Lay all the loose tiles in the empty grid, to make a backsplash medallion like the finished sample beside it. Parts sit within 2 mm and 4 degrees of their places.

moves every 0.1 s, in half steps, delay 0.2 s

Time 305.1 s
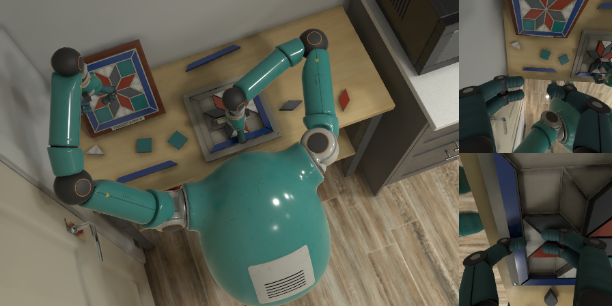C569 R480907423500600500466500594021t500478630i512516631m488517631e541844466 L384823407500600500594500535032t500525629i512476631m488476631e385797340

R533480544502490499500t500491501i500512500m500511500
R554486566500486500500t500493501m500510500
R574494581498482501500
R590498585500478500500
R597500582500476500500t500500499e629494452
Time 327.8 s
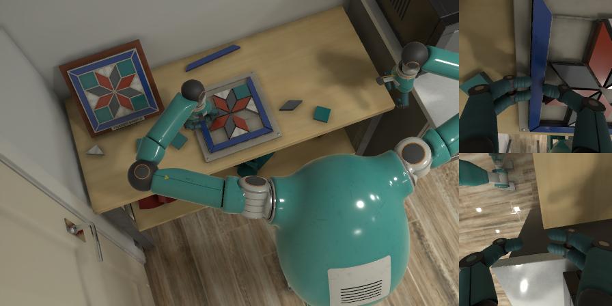C569 R607876437500600500478500598035t500473629i512525631m488525631e676834414 L448908430500600499594500535016t500519630i512486631m488486631e414851364

L454474470500466500500t500516506i500480506m500480506
L440490462500456500500t500512505
L435506460500452500500
L438518461500452500500
L449528469500462500500
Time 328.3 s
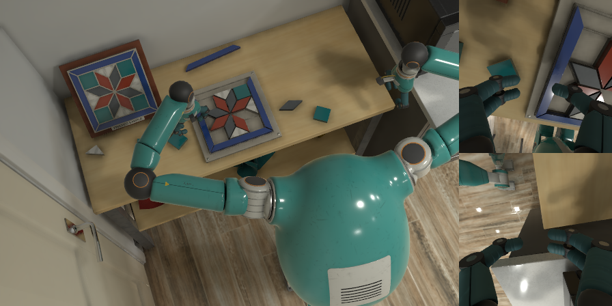C569 R607876437500600500478500598035t500473629i512525631m488525631e676834414 L437901423500600500580500560054t500536635i512465636m488465636e416838350

L462534477500472500500
L477528487500484500500
L490518494500492500500
hold
hold
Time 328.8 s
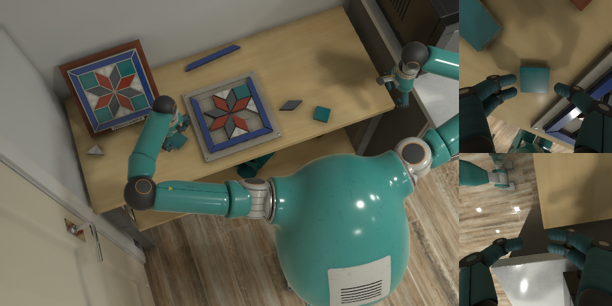C569 R607876437500600500478500598035t500473629i512525631m488525631e676834414 L427908417500600500561500579056t500537635i512464637m488464637e418832345

hold
L500500500
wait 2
L502514499t500494495i500504494m500504494
L502526499500502500500
L502522499t500495495i500504495m500504495
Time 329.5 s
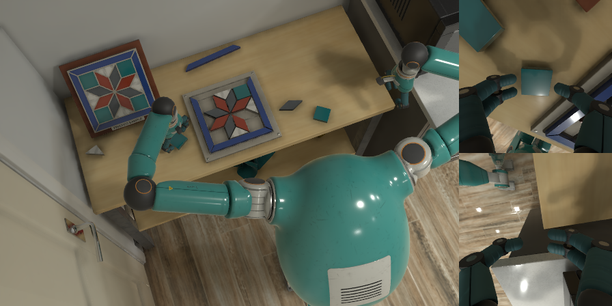C569 R607876437500600500478500598035t500473629i512525631m488525631e676834414 L427910416500600500560500580054t500536634i512465636m488465636e418832345

Lt500499498i500504498m500504498
L499502498t500504502i500504499m500504499
Lt500505505i500505500m500505500
L499500498t500504504i500505500m500505500
Li500505500m500505500
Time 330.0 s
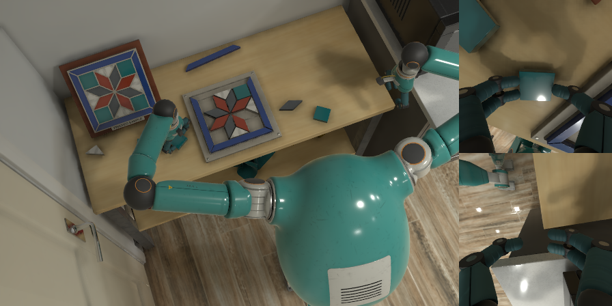C569 R607876437500600500478500598035t500473629i512525631m488525631e676834414 L427913416500600500561500579046t500535632i512471631m488471631e418833345

Lt500497498i500500499m500500499
Lt500493496i500501499m500500499
Lm500501499
L500494500t500494497i500502500
L500484500501500502500t500496498i500503499m500503499
L503468501501498502500t500497499
L509456500500494500500
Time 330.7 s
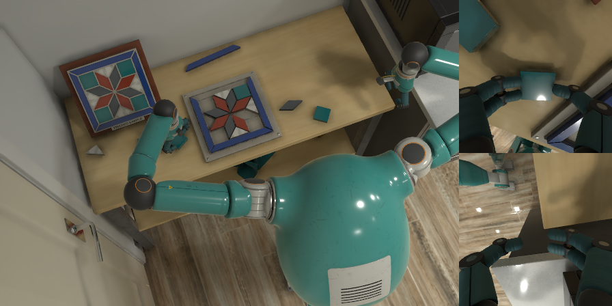C569 R607876437500600500478500598035t500473629i512525631m488525631e676834414 L427912416500600500561500579043t500533631i512473631m488473630e418832345

L528454501500480500500
L548462501500462500500
L571474505500444500500
L591486505499428498500
L600500504499420498500
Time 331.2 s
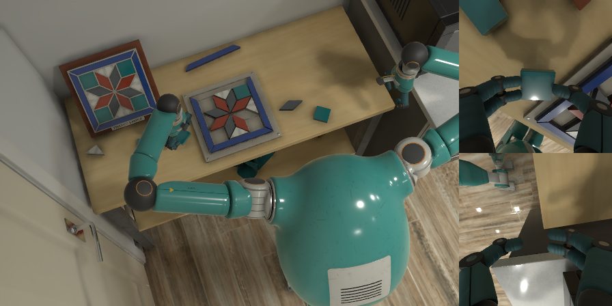C569 R607876437500600500478500598035t500473629i512525631m488525631e676834414 L435902416499600500544500590043t500533631i512473631m488473630e418832345

L600508504500418500500e482562560
L587514505500428500500e487562564
L569518506500444500500e493552558
L542518502499464498500
L522512502499482498500
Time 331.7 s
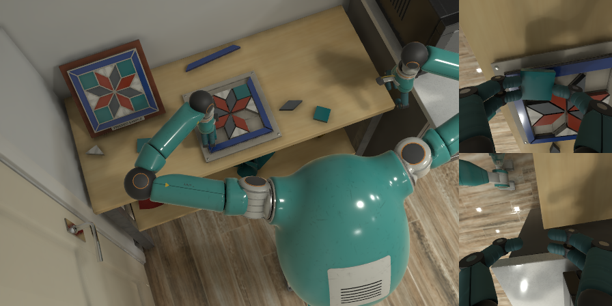C569 R607876437500600500478500598035t500473629i512525631m488525631e676833414 L459903418499600500478500598043t500533631i512473631m488473630e414847360

L509504500502492499500
hold
hold
hold
hold
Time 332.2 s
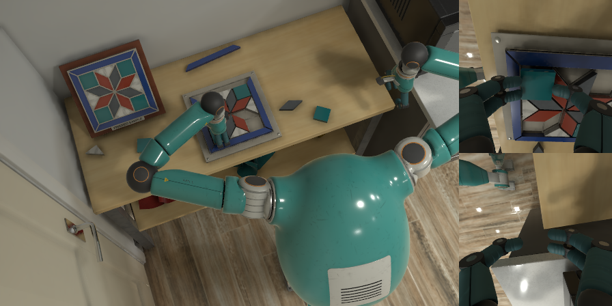C569 R607876437500600500478500598035t500473629i512525631m488525631e676833414 L464905418500600500466500594043t500533631i512473631m488473630e414849362

L500510500
L501520497
L501520497
L500512500
L500506500
hold
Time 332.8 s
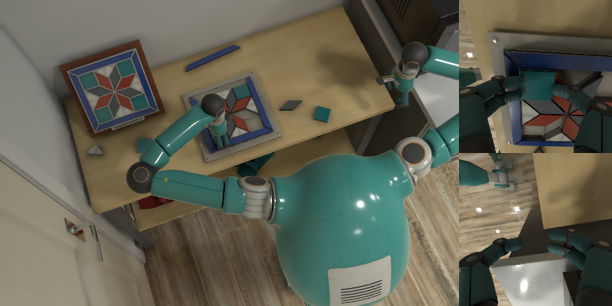C569 R607876437500600500478500598035t500473629i512525631m488525631e676833414 L464908418500600500466500594043t500533631i512473631m488473630e414850362

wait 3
L500498500t500499500i500502499m500502499
L500494500497500499500t500499500i500501500m500501500
L497476499497498499500t500501501i500498500m500498500
L490460499500494500500t500503504i500496500m500496500
L473454496501480502500t500505507i500489508m500490508
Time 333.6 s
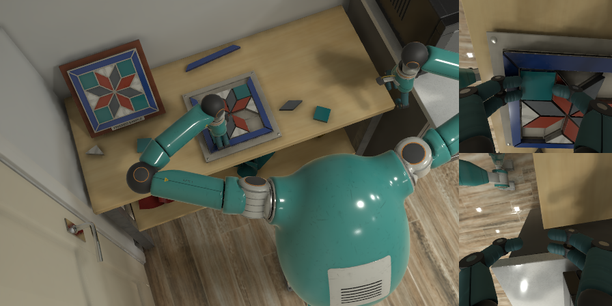C569 R607876437500600500478500598035t500473629i512525631m488525631e676833414 L464908418500600499466501594043t500533631i512473630m488473630e414849362

L451462493500464500500t500516513i500482516m500482516
L421478489500444500500t500519511i500476515m500476515
L397492486500426500500t500517507
L381498483500414500500t500509502e529424425
L371500481500408500500i500497500e529440441
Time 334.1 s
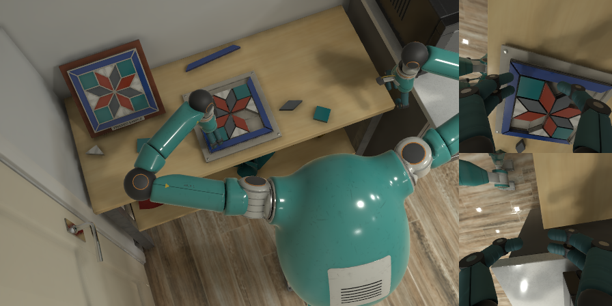C569 R607876437500600500478500598035t500473629i512525631m488525631e676833414 L450899416500600500437500577083t500551645i512451646m488451646e417834348

L370500482500406500500m500499500e524458460
L369500481500406500500e516472475
L369500481500406500500
L370498482501406502500
L371500481499406503500
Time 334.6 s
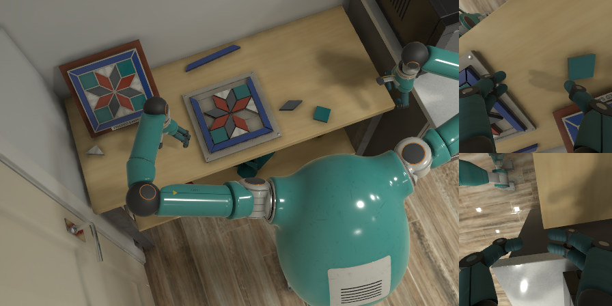C569 R607876437500600500478500598035t500473629i512525631m488525631e676834414 L416899410501600500400501502094t500556645i512445647m488445647e423824338

L371500481498406501500
L370500482500406500500
L370502482501408502500
L377508483499412503500
L389518485498420501500
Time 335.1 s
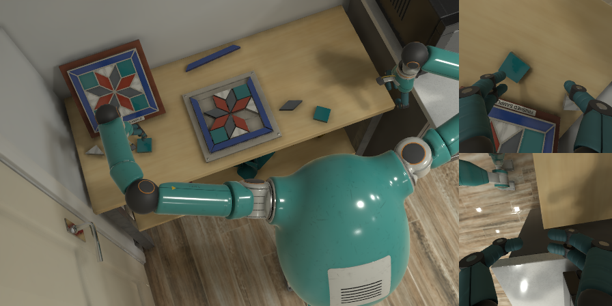C569 R607876437500600500478500598035t500473629i512525631m488525631e676834414 L381899405501600500435501424094t500556645i512445647m488445647e419830343

L412530489500436500500
L436536492501454502500
L464526497499474503500
L484516500499488503500
hold
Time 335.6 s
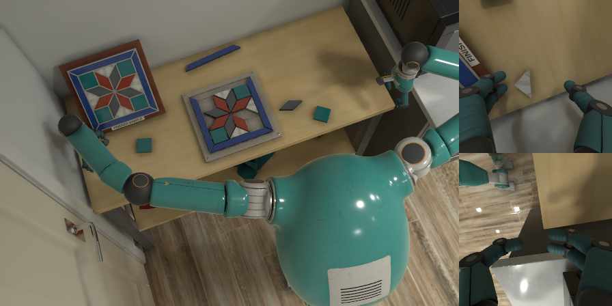C569 R607876437500600500478500598035t500473629i512525631m488525631e676834414 L357905401501600500489500401094t500556645i512445647m488445647e414846353

L498502501
L500500500500500500500
hold
hold
L499506498
L498510496500502500500
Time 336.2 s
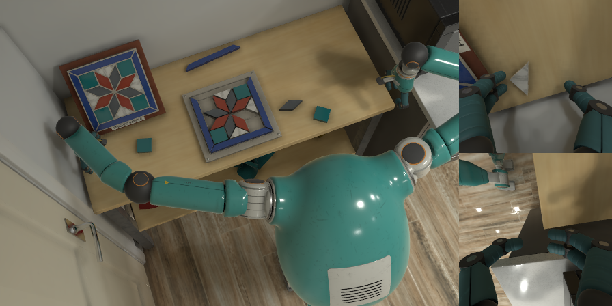C569 R607876437500600500478500598035t500473629i512525631m488525631e676834414 L356906401500600500493500400094t500556645i512445647m488445647e414847354

L497514499
L498516501
L499512498
L500506496
L499502489
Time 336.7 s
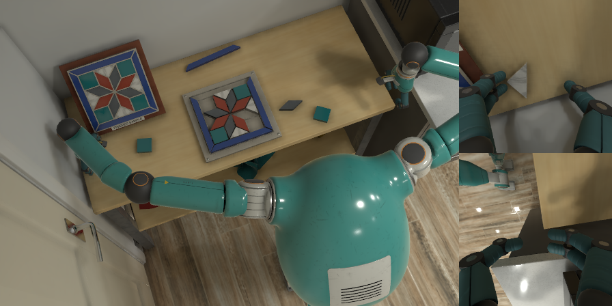C569 R607876437500600500478500598035t500473629i512525631m488525631e676834414 L355910401500600500492500400094t500556645i512445647m488445647e414848354

L499500482
L497500474
L496500468
L497500470
L497500474
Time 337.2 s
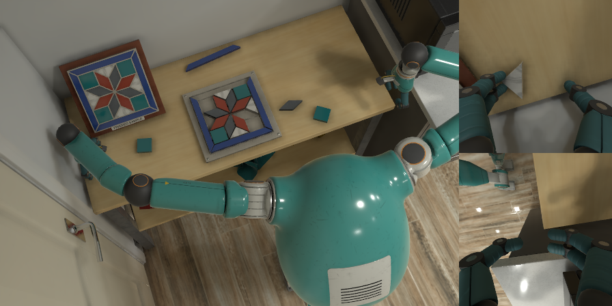C569 R607876437500600500478500598035t500473629i512525631m488525631e676834414 L355910395500600500492500400094t500556645i512445647m488445647e414844350

L500500487
hold
L500500509
L501500515
L502500512
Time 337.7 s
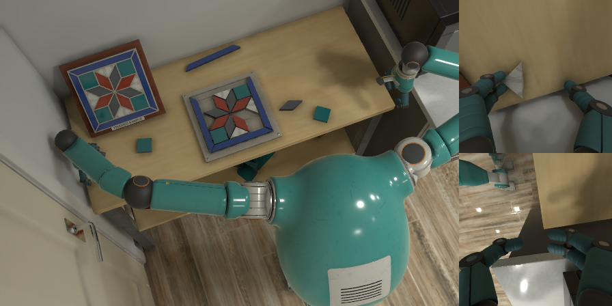C569 R607876437500600500478500598035t500473629i512525631m488525631e676834414 L355910392500600500492500400094t500556645i512445647m488445647e415842349

hold
hold
hold
L500500504t500491500i500509500m500508500
L499500507t500487498i500512499m500512499
L500500513i500512497m500512497
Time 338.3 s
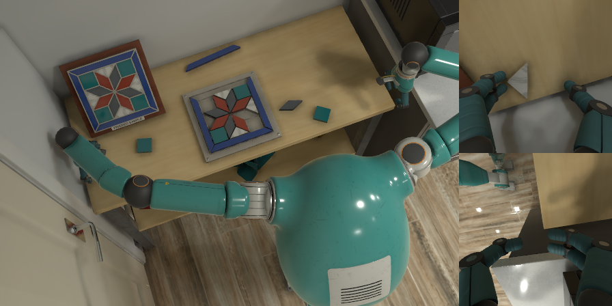C569 R607876437500600500478500598035t500473629i512525631m488525631e676834414 L355910394500600500492500400092t500555645i512446647m488446647e415843350

L501500518t500493497i500513490m500512491
L502502520t500496497i500514485m500514485
L503502521t500496495i500511487m500512487
L502504520t500492491i500510493m500510492
L500504513t500489488i500503497m500503497
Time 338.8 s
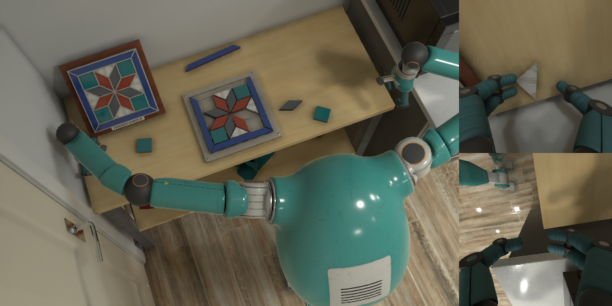C569 R607876437500600500478500598035t500473629i512525631m488525631e676834414 L355910399500600500492500400056t500541641i512469633m488468633e414847352

L499502507t500490491i500504500m500504500
Lt500493495m500503500
L501502502t500495498
Lt500505504i500502499
Lt500506503i500501500
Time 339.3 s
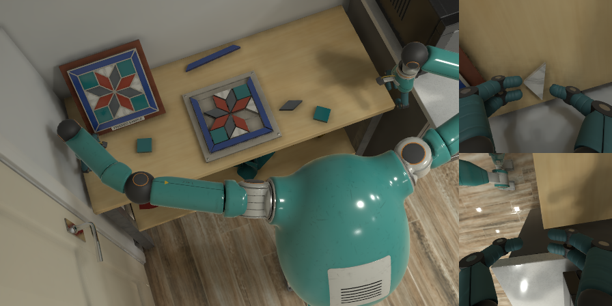C569 R607876437500600500478500598035t500473629i512525631m488525631e676834414 L355910401500600500492500400037t500528629i512474631m488474631e414849354

Lt500498500
hold
hold
hold
L501508497t500495499i500505500m500505500
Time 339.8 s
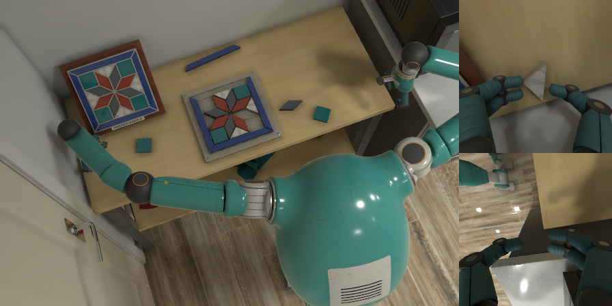C569 R607876437500600500478500598035t500473629i512525631m488525631e676834414 L355911401500600500492500400035t500527630i512475631m488475631e414849354

L502514495500498500500
L500512496i500505500m500505500
L500504500t500497500i500505500m500505500
L499502503i500505500m500505500
Lt500497500i500505500m500505500
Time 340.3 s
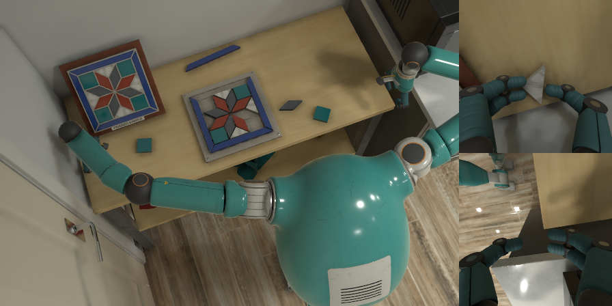C569 R607876437500600500478500598035t500473629i512525631m488525631e676834414 L356913400500600500493500400025t500522629i512480631m488480631e414849353

L501500502t500497500i500505500m500505500
Lt500500499i500501499m500501499
Lt500498498i500502498m500502498
Li500502498m500502498
Lt500496499i500503499m500503499
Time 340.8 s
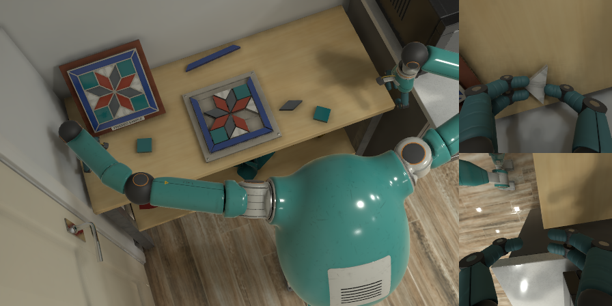C569 R607876437500600500478500598035t500473629i512525631m488525631e676834414 L356913401500600500493500400021t500521629i512483631m488483631e414849354

Lt500496499
hold
hold
L500494500
L500484500
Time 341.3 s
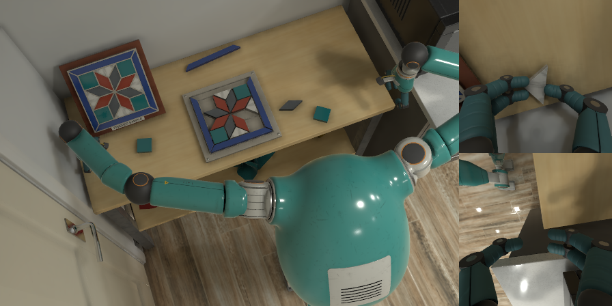C569 R607876437500600500478500598035t500473629i512525631m488525631e676834414 L356913401500600500493500400021t500521630i512483631m488483631e414849354

L503468501500502500500
L508456502500504500500
L524454507500508500500
L544460515500514500500
L573472522500524500500
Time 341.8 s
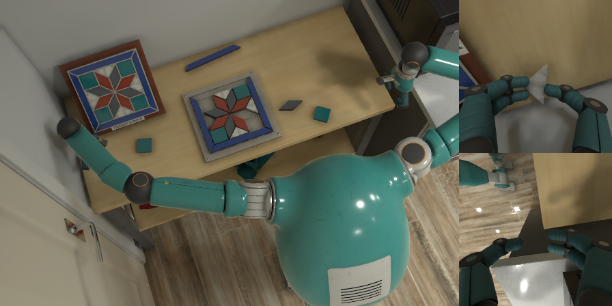C569 R607876437500600500478500598035t500473629i512525631m488525631e676834414 L358904401500600500489500401021t500521630i512483631m488483631e414845352

L596484530500532500500
L614494533500536500500e518450470
L620500537500538500500
L620500537499540498500
L620500537499540498500
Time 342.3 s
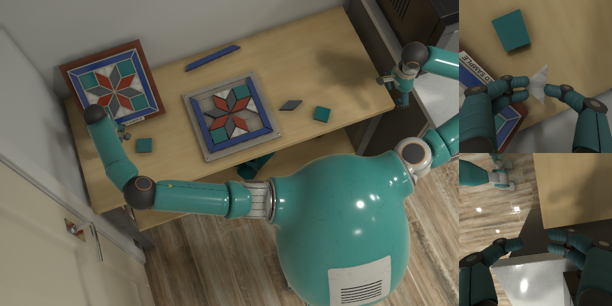C569 R607876437500600500478500598035t500473629i512525631m488525631e676834414 L384901410499600500462499408021t500521630i512483631m488483631e419831344

L620500537501540497500
L620500537502540499500
L621500539499540498500
L621500539499540498500
L620502537499540498500
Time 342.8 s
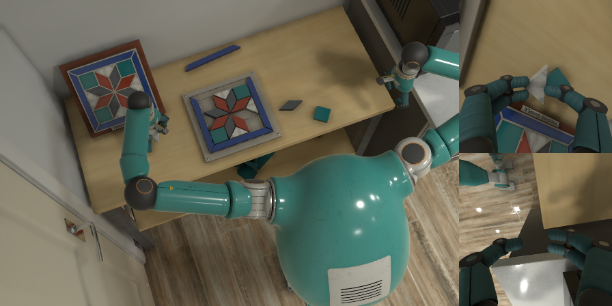C569 R607876437500600500478500598035t500473629i512525631m488525631e676834414 L416900420499600500430499428021t500521630i512483631m488483631e418833346

L618502536500538500500e482568560
L612504534502536499500e490574574
L602508533502534499500e499568578
L581518524499528498500e506554570
L560518518499520498500
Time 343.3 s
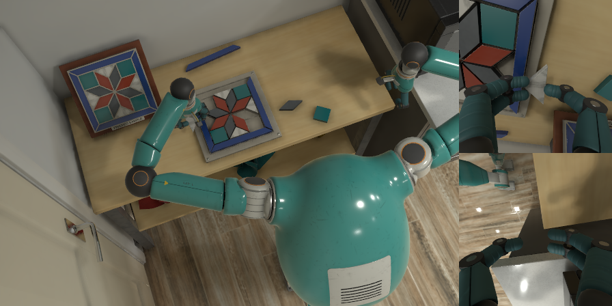C569 R607876437500600500478500598035t500473629i512525631m488525631e676834414 L447902430500600500410500456021t500521630i512483631m488483631e414851363

L534514511499510498500
L516508505500504500500
L505504502500502500500
hold
hold
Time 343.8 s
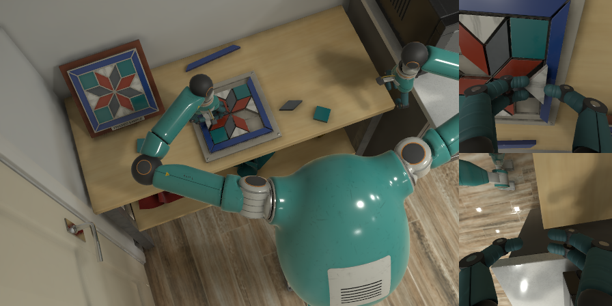C569 R607876437500600500478500598035t500473629i512525631m488525631e676834414 L456905432500600500406500466021t500521630i512483631m488483631e415857371

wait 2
L501504502
L504512503
L504518503500502500500
L503520501
L501516502
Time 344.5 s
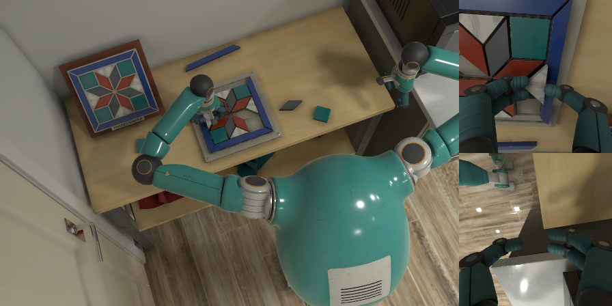C569 R607876437500600500478500598035t500473629i512525631m488525631e676834414 L456906433500600500406500466021t500521630i512483631m488483631e416858371

L500510500
hold
hold
hold
hold
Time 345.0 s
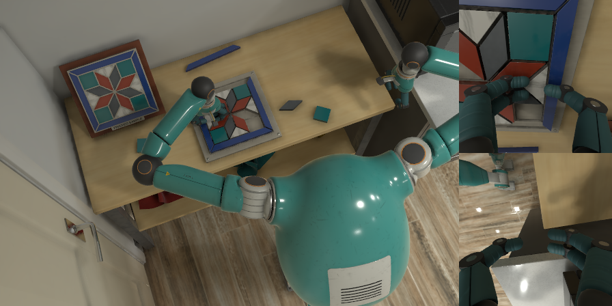C569 R607876437500600500478500598035t500473629i512525631m488525631e676834414 L456909433500600500406500467021t500521630i512483631m488483631e415859371

hold
L500504500t500498499i500502499m500502499
L500502500t500499500i500501500m500501500
L497490499t500502500i500498500m500498500
L491476496t500503500i500497500m500497500
L475464491503504501500t500505500i500495500m500495500
L457464485500506500500t500511501i500487500m500488500
L432476476500510500500t500513505i500482506m500483506
L409490467500514500500t500511506m500485506
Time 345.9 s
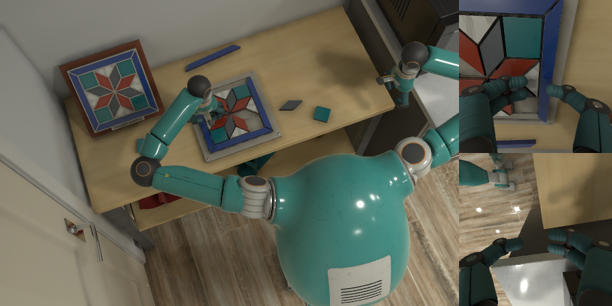C569 R607876437500600500478500598035t500473629i512525631m488525631e676834414 L451903431500600500405500469031t500526630i512478631m488478631e415854367

L395496462500516500500
L389498460500516500500
L388500461500516500500i500499500
L388502461500518500500
L393508463501518502500
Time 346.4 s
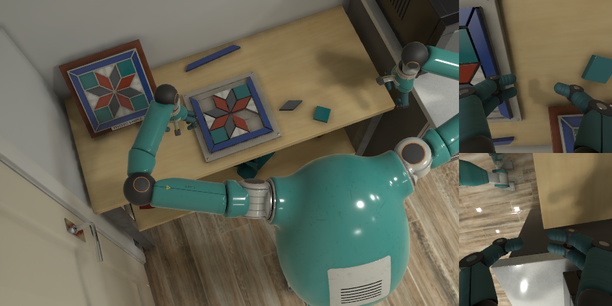C569 R607876437500600500478500598035t500473629i512525631m488525631e676834414 L424901421500600500402500482057t500537636i512463637m488464637e417834347

L402518467501516502500
L424530473500512500500
L444536481500508500500
L466530489
L485518494499502503500
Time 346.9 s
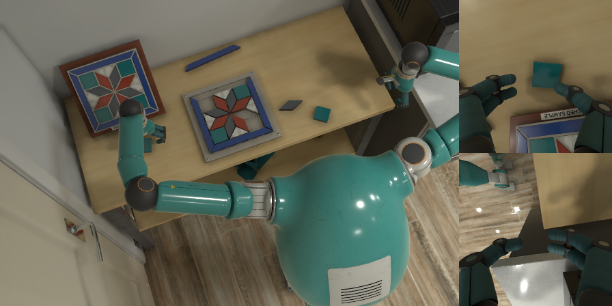C569 R607876437500600500478500598035t500473629i512525631m488525631e676834414 L401907413501600500400501494057t500537636i512463637m488464637e420828343

L496506497
L500502500
hold
hold
hold
L500514500t500496494i500505494m500505494
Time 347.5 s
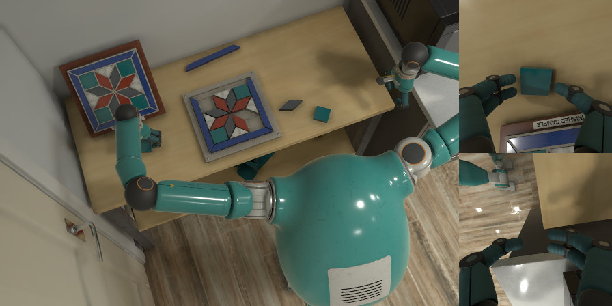C569 R607876437500600500478500598035t500473629i512525631m488525631e676834414 L399909412500600500400500495057t500537636i512463637m488464637e420829344

L500524500t500495493
L500520500i500505495
L501510502i500504498m500504498
L503502501i500504499m500504499
Lt500499500i500501500m500502500
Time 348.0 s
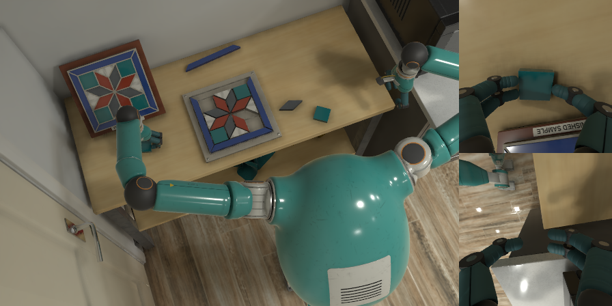C569 R607876437500600500478500598035t500473629i512525631m488525631e676834414 L399913412500600500400500495046t500532629i512469631m488469631e419830344

L502500499t500501504
Lt500499503i500501499m500501499
Lt500499503i500502499m500502499
L500502500t500497499i500504499m500504499
hold
L500496500
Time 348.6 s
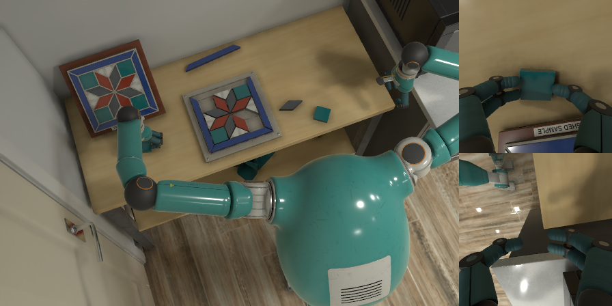C569 R607876437500600500478500598035t500473629i512525631m488525631e676834414 L399913412499600500400499495044t500533631i512472630m488472630e419830344

L500486500
L503468501499502498500t500497499
L507454505502506499500t500497498e502496492
L522452515500516500500e500500496
L541460525500528500500e494510506
L566474541500542500500
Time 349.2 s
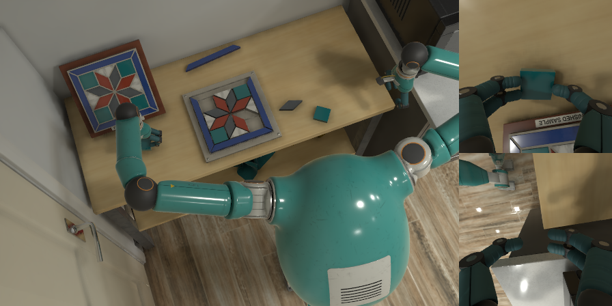C569 R607876437500600500478500598035t500473629i512525631m488525631e676834414 L400906413500600500400500499043t500533631i512473630m488473630e420829343

L586486558500556500500
L599494564500566500500
L604498569500570500500
L607500571500572500500
L607502571500572500500
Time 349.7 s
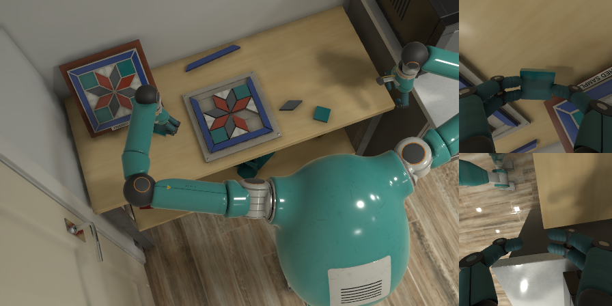C569 R607876437500600500478500598035t500473629i512525631m488525631e676834414 L421901427500600500411500545043t500533630i512472630m488472630e415843354

L600504566500568500500
L592510559500562500500
L574516548500548500500
L553520535502534499500
L531516519502520499500
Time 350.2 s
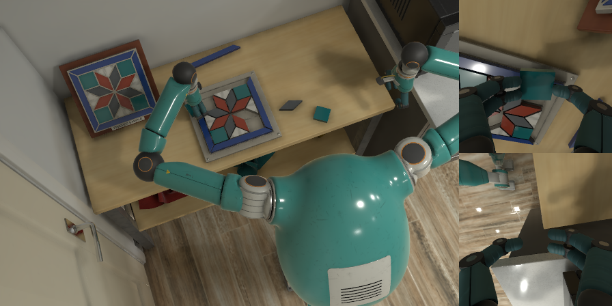C569 R607876437500600500478500598035t500473629i512525631m488525631e676834414 L447902445500600500454500589043t500533630i512472630m488472630e418861380

L514508508500510500500
L504504503
hold
L500500500
hold
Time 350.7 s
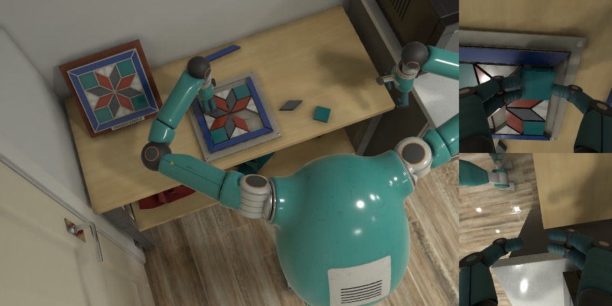C569 R607876437500600500478500598035t500473629i512525631m488525631e676834414 L453905449500600500466500594043t500533630i512472630m488472630e420864384

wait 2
L498510501
L496520502
L498522501
L500514500
hold
